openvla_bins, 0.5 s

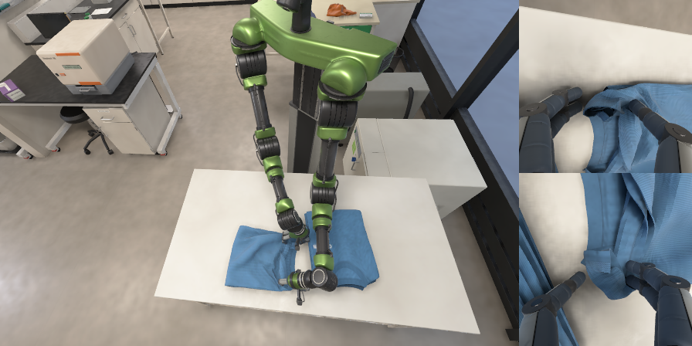R 167 334 1133, -10 59 80, -99 -16 -1, 57, tips 0 -37 146, 12 36 146, -12 37 147. L 145 497 1025, -9 55 83, -99 -14 -2, 66, tips 0 42 145, 12 -41 146, -12 -40 147. Base. Camera 1960, -8 -56 -83

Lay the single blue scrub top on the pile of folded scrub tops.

127 128 129 128 128 128 95 128 132 127 128 124 128 128 124 129 127 128 129 128 128 128 112 128 124 129 128 133 128 128 133 128 128 128 128
